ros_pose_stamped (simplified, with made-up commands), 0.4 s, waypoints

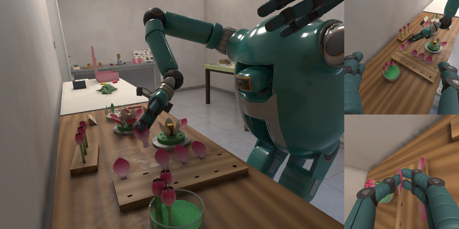R 552 -11 922, 72 52 -46, 6 -70 -71, 0, tips 0 -7 145, 12 6 147, -12 7 146. L 392 315 1175, 51 -70 -50, -84 -52 -13, 126, tips 0 75 145, 12 -74 147, -12 -74 147. Base. Camera 716 597 1159, -38 -87 -31, -91 42 -6
right_pose: {position: {x: 0.5515, y: -0.0109, z: 0.9219}, orientation: {x: -0.844, y: 0.123, z: -0.374, w: 0.364}}
right_gripper: {position: 0.0000}
right_thumb: {thumb_x: 0.0000, thumb_y: -0.0074, thumb_z: 0.1450}
right_index: {index_x: 0.0115, index_y: 0.0064, index_z: 0.1465}
right_middle: {middle_x: -0.0115, middle_y: 0.0066, middle_z: 0.1464}
left_pose: {position: {x: 0.3920, y: 0.3153, z: 1.1749}, orientation: {x: 0.740, y: -0.451, z: 0.462, w: 0.191}}
left_gripper: {position: 0.1261}
left_thumb: {thumb_x: 0.0000, thumb_y: 0.0752, thumb_z: 0.1454}
left_index: {index_x: 0.0115, index_y: -0.0741, index_z: 0.1465}
left_middle: {middle_x: -0.0115, middle_y: -0.0741, middle_z: 0.1465}
base: {forward: 0.0000, left: 0.0000, turn_left: 0.000}

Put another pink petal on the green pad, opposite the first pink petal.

right_pose: {position: {x: 0.5329, y: -0.0400, z: 0.9541}, orientation: {x: -0.854, y: -0.073, z: -0.283, w: 0.431}}
right_thumb: {thumb_x: 0.0000, thumb_y: -0.0019, thumb_z: 0.1427}
right_index: {index_x: 0.0115, index_y: 0.0036, index_z: 0.1455}
right_middle: {middle_x: -0.0115, middle_y: 0.0025, middle_z: 0.1445}
left_pose: {position: {x: 0.3920, y: 0.3147, z: 1.1751}, orientation: {x: 0.740, y: -0.450, z: 0.461, w: 0.190}}
base: {forward: 0.0000, left: 0.0003, turn_left: 0.000}
